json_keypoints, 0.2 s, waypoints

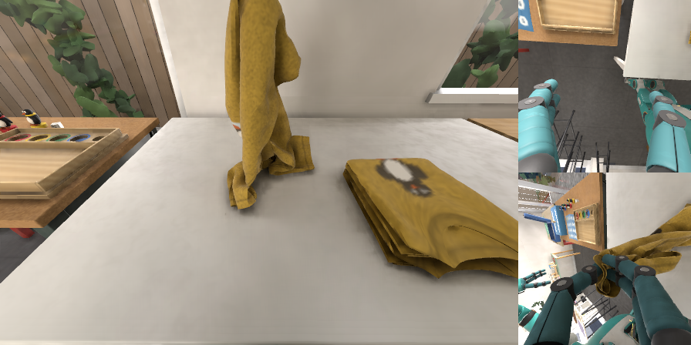R 533 -6 327, 4 75 -65, 2 -66 -75, 0, tips 0 -8 146, 12 5 146, -12 5 147. L 322 466 381, 0 0 -100, 0 -100 0, 126, tips 0 75 145, 12 -74 147, -12 -74 147. Base. Head 0 38. Camera 195 0 267, 79 0 -62, 0 -100 0
{"right": {"points": [527.3, -96.2, 405.1, 532.4, 0.9, 334.1, 532.8, -12.2, 319.0], "thumb": [0.0, -8.0, 145.9], "index": [11.5, 4.9, 146.5], "middle": [-11.5, 5.3, 146.8]}, "left": {"points": [321.6, 465.7, 501.5, 321.6, 392.8, 381.4, 321.8, 538.9, 381.6], "thumb": [0.0, 75.1, 145.4], "index": [11.5, -74.1, 146.5], "middle": [-11.5, -74.1, 146.5]}, "base": [0.0, 0.0, 0.000], "head": [0.000, 0.663]}

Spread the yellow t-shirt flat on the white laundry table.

{"right": {"points": [522.6, -88.6, 447.1, 530.6, 10.9, 379.6, 531.1, -1.7, 364.1], "thumb": [0.0, 18.9, 129.2], "index": [11.5, -14.9, 135.6], "middle": [-11.5, -15.7, 135.7]}, "left": {"points": [321.4, 465.8, 501.4, 321.3, 392.9, 381.4, 321.5, 539.0, 381.5]}, "base": [0.1, -0.2, 0.000], "head": [0.002, 0.662]}
